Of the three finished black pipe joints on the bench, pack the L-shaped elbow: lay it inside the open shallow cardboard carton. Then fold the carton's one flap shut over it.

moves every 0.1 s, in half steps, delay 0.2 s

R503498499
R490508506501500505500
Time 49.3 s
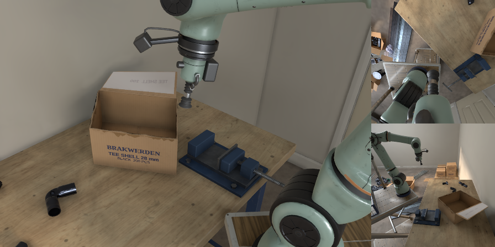C533 R503584392486599491466504594040e585519343

R470524512506500513500
R451542520509500519500
R434554529513500526500
R425560532515500530500
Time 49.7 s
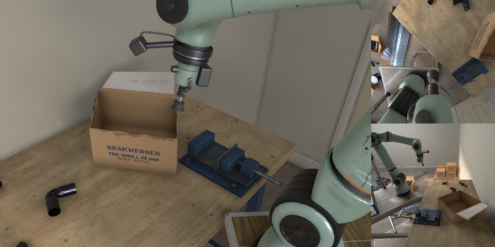C533 R498588394480598494466499594040e584519344

R423562531516500532500
R423564531515500530500
R424566534513500526500
R424566534511498521500
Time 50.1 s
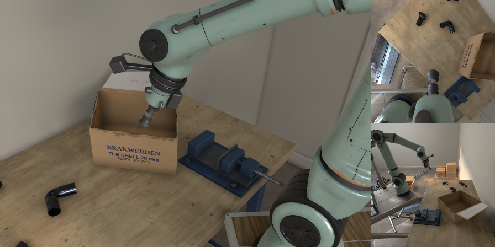C533 R481602401459591504468482593040e573516351

R425566532510500515500
R426566531508500507500
R426568531504498500500
R427570529501498494500
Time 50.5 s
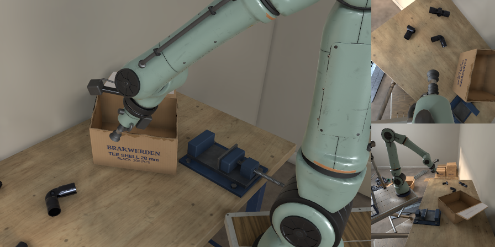C533 R464617408448585510470471591040e554515364

R429570530501498487500
R429570530498498480500
R429572530495498474500
R432572529495498469500
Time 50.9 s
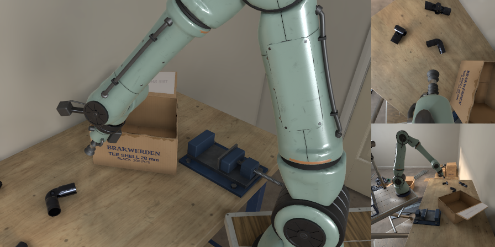C533 R447633415455589510466473590040e530521376

R432572529494498466500
R433572528494498466500
R434570529493498468500e406588545
R442560524494498471500
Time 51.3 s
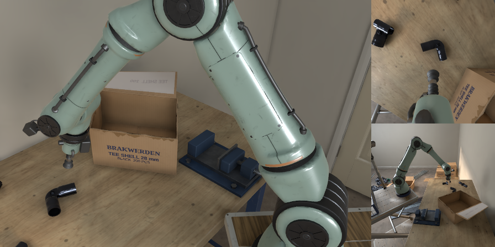C533 R431650422478598505460487591040e505535385

R456546520495498476500
R473528510498498487500
R491512504500500496500
R497500501
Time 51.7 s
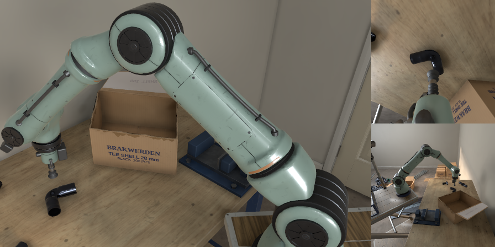C533 R419663427499600500457499590040e487553393

hold
hold
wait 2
R504496498
R505494496
